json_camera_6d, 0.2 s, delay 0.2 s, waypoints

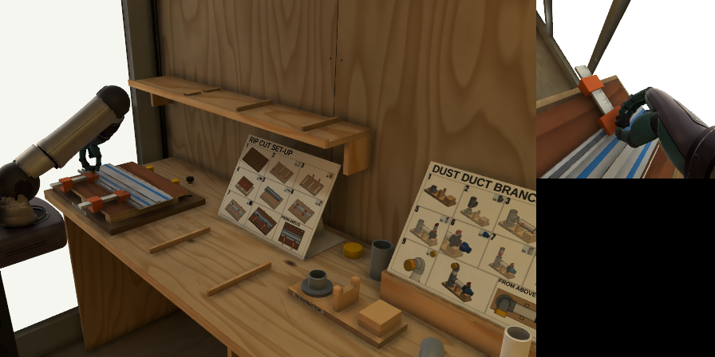R -663 -43 2020, 2 93 36, -93 -12 34, 25, tips 15 25 124, 24 65 126, 6 66 125, -10 41 62, -21 39 56. Base. Camera 811, -1 -93 -37
{"arm": {"position": [-0.663, -0.043, 2.020], "rotation": [-0.362, 0.342, -0.867, -0.932, -0.117, 0.343], "gripper": 0.025, "thumb": [0.015, 0.025, 0.124], "index": [0.024, 0.065, 0.126], "middle": [0.006, 0.066, 0.125], "ring": [-0.010, 0.041, 0.062], "little": [-0.021, 0.039, 0.056]}, "base": [0.000, 0.000, 0.000]}

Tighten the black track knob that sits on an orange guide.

{"arm": {"position": [-0.663, -0.043, 2.019], "rotation": [-0.734, 0.255, -0.629, -0.679, -0.260, 0.687], "gripper": 0.011, "thumb": [0.015, 0.030, 0.124], "index": [0.024, 0.061, 0.124], "middle": [0.006, 0.065, 0.125], "ring": [-0.010, 0.041, 0.062], "little": [-0.021, 0.039, 0.056]}, "base": [0.000, 0.000, 0.000]}
